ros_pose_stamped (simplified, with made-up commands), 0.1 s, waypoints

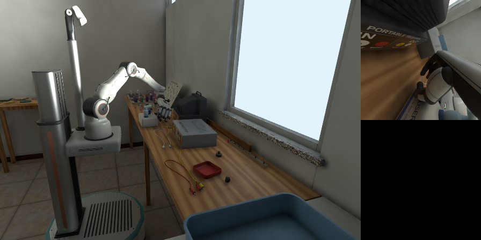R 497 299 838, -36 -26 -90, 45 -89 8, 12, tips 22 42 155, 25 89 156, 9 61 105, -14 57 94, -30 56 85. Base. Camera 252 -1298 1358, 23 93 -30, 97 -24 2
pose: {position: {x: 0.4974, y: 0.2987, z: 0.8381}, orientation: {x: 0.948, y: 0.220, z: -0.210, w: 0.089}}
gripper: {position: 0.0116}
thumb: {thumb_x: 0.0222, thumb_y: 0.0424, thumb_z: 0.1548}
index: {index_x: 0.0250, index_y: 0.0893, index_z: 0.1563}
middle: {middle_x: 0.0090, middle_y: 0.0614, middle_z: 0.1051}
ring: {ring_x: -0.0138, ring_y: 0.0567, ring_z: 0.0939}
little: {little_x: -0.0303, little_y: 0.0559, little_z: 0.0847}
base: {forward: 0.0000, left: 0.0000, turn_left: 0.000}

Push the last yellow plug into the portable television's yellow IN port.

pose: {position: {x: 0.4959, y: 0.2994, z: 0.8381}, orientation: {x: 0.947, y: 0.229, z: -0.209, w: 0.090}}
gripper: {position: 0.0151}
thumb: {thumb_x: 0.0189, thumb_y: 0.0390, thumb_z: 0.1559}
index: {index_x: 0.0249, index_y: 0.0883, index_z: 0.1562}
middle: {middle_x: 0.0089, middle_y: 0.0614, middle_z: 0.1054}
ring: {ring_x: -0.0139, ring_y: 0.0564, ring_z: 0.0928}
little: {little_x: -0.0301, little_y: 0.0559, little_z: 0.0848}
base: {forward: -0.0002, left: -0.0003, turn_left: 0.000}
